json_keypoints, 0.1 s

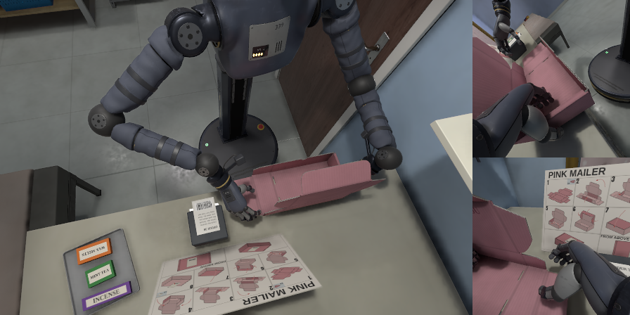R 490 -167 913, 11 63 -77, 98 -18 0, 60, tips 15 9 124, 21 84 125, 4 85 125, -13 85 121, -28 87 109. L 507 162 850, 1 7 -100, 18 98 7, 55, tips 15 -12 125, 21 -82 126, 4 -82 126, -13 -83 122, -28 -85 110. Base. Camera 634 -320 1739, -35 17 -92, 36 93 4
{"right": {"points": [477.3, -242.6, 1005.0, 450.9, -159.9, 913.0, 530.0, -174.0, 912.6], "thumb": [14.5, 9.1, 124.3], "index": [21.2, 84.4, 125.2], "middle": [3.9, 84.6, 125.4], "ring": [-12.7, 84.9, 121.3], "little": [-27.9, 86.8, 109.0]}, "left": {"points": [505.2, 153.0, 970.1, 513.7, 198.7, 853.2, 500.2, 124.7, 847.6], "thumb": [14.6, -11.5, 124.8], "index": [20.9, -81.9, 125.8], "middle": [3.8, -82.0, 125.6], "ring": [-12.8, -82.8, 122.0], "little": [-27.7, -84.8, 109.6]}, "base": [0.0, 0.0, 0.000]}

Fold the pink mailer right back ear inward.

{"right": {"points": [477.3, -242.6, 1004.9, 450.8, -159.8, 912.9, 530.1, -174.0, 912.5], "thumb": [14.8, 9.0, 124.3], "middle": [3.7, 84.8, 125.5], "ring": [-12.7, 84.9, 121.4], "little": [-28.0, 86.8, 109.0]}, "left": {"points": [505.9, 150.0, 968.0, 515.6, 201.9, 851.5, 499.9, 115.5, 845.0], "thumb": [14.6, -3.5, 124.8], "index": [20.9, -89.9, 125.8], "middle": [3.8, -90.0, 125.6], "ring": [-12.8, -90.8, 122.0], "little": [-26.7, -89.8, 108.6]}}
